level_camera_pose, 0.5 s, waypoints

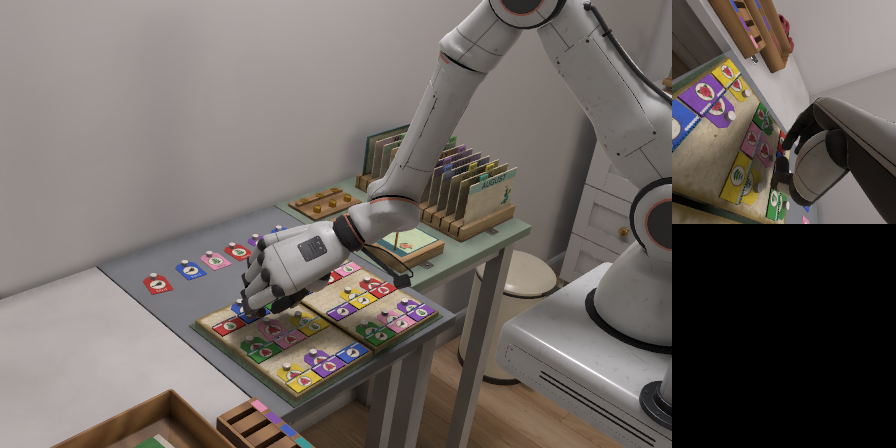R -49 788 1104, -43 86 28, -75 -16 -65, 3, tips 25 49 154, 26 85 157, 9 62 106, -14 57 94, -30 56 85. Base. Camera 825, 5 48 88, 100 -9 0
R488697526457586528425484435003t500500500i500500500m500500500r500500500l500500500 B500500500

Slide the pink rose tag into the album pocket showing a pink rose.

R489702526485598516403489481003m500500499
